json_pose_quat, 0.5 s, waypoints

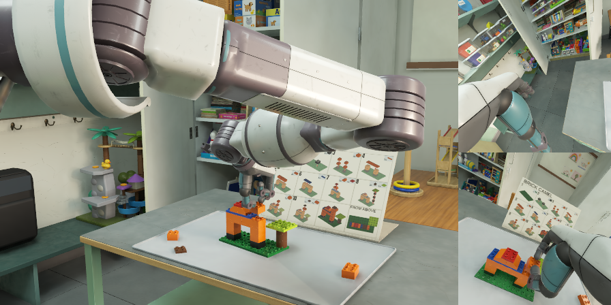R 704 -286 134, 15 1 -99, 83 -55 12, 7, tips 24 38 133, 26 75 135, 9 55 79. L 682 236 465, 0 0 -100, -93 -37 0, 119, tips 22 14 152, 30 -130 154, 6 -130 154. Camera -559 -514 522, 96 23 -18, 24 -97 -1
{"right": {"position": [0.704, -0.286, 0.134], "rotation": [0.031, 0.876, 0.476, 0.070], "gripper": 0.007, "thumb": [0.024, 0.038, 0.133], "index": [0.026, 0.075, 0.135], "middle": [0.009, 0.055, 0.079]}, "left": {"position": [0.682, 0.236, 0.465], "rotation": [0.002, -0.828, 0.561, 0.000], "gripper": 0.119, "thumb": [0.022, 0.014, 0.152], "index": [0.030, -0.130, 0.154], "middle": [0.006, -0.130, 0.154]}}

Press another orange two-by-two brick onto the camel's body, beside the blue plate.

{"right": {"position": [0.700, -0.288, 0.124], "rotation": [0.030, 0.877, 0.475, 0.067], "gripper": 0.000, "thumb": [0.025, 0.045, 0.130], "index": [0.028, 0.068, 0.132]}, "left": {"position": [0.683, 0.237, 0.465]}}
